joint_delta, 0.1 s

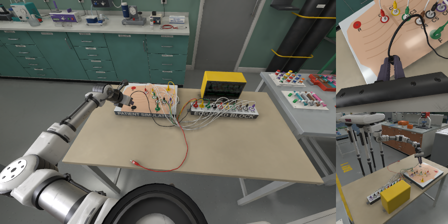R joints -63 81 91 92 -88 -54 11, 868 69 910, 46 -38 -80, -62 -78 1, 11. Torso joints 675. Base. Camera 247 -17 1465, 66 -15 -74, -22 -98 0

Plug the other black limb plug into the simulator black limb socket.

R500497503503505502497489 B500500500
